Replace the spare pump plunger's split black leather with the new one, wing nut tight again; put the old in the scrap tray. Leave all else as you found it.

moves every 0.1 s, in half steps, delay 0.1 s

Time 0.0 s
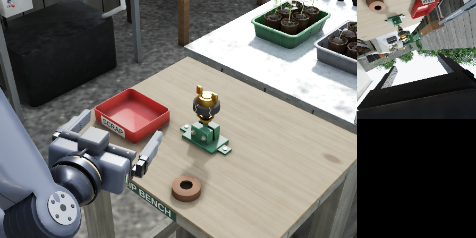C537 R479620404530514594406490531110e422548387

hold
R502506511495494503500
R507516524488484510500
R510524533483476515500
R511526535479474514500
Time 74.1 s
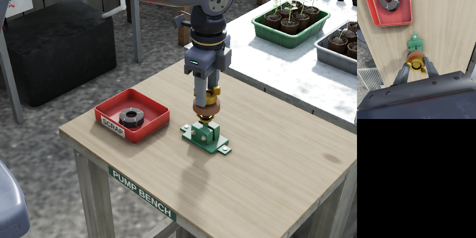C537 R515650464500600500550500586043e444556435

R499498496500610500500
R499498496500612500500
R499498496500612500500
R499498496502610502500
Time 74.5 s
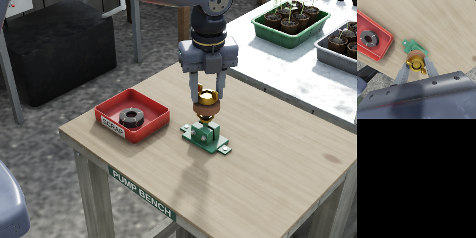C537 R515650464500600500599500510043e444556435

R498498498502612502500
R498498498500612502500
R498498498500610502500
R498498498502608502500
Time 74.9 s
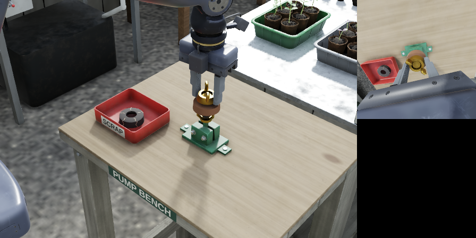C537 R516650464500600500581500441043e444556435

R498498498502608500500
R498498498502610500500
R498498498504610501500
R498498498504610501500
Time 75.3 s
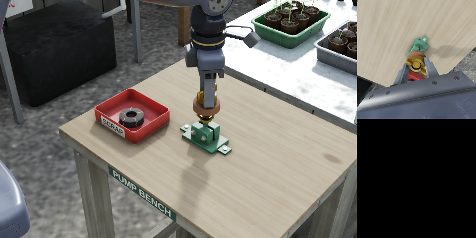C537 R516650464500600499511499401043e444556435

R498498498504610501500
R498498498502610500500
R498498498502610500500
R498498498502612500500
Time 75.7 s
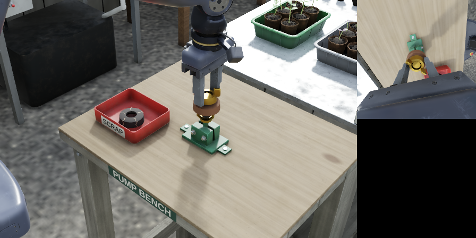C537 R516650464500600499427500432043e444556435

R498498498502612500500
R498498498502608500500
R498498498502608500500
R498498498502612500500
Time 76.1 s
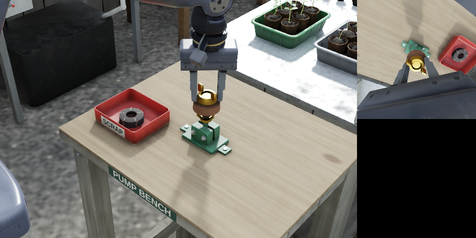C537 R515650464500600500400500508043e444556435

R498498498500612502500
R498498498500602502520
R498496498500564500500
hold
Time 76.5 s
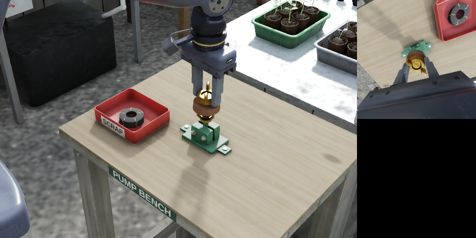C537 R515650464500600500438500578043e444556435

hold
hold
hold
hold
hold
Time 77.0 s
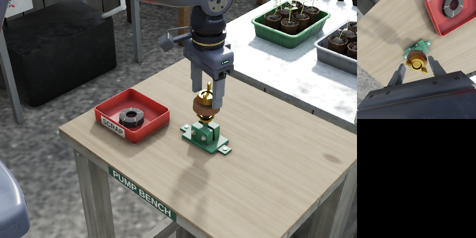C537 R515650463501600500446500584063e444556435

R498500500500456500500
R498500500500412500500
R498500498500396500500
R500498498500394500500
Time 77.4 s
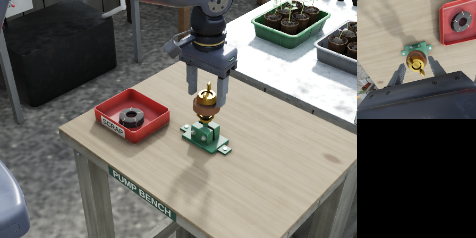C537 R515650464500600500416500554063e444556435

R500498498498394498500
R498498500498394498500
R498498500500394500500
R498498500500396500500
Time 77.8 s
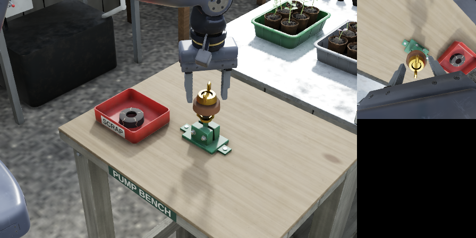C537 R515650464500600500403500476063e444556435

R498500498500396498500
R498498498498394498500
R500498498498394500500
R500498500498394500500
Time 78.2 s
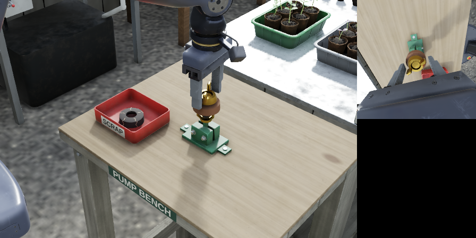C537 R515650463500600500449500414063e444556435

R498500500500394500500
R498500500500396498500
R498500498500394498500
R498498498498392500500
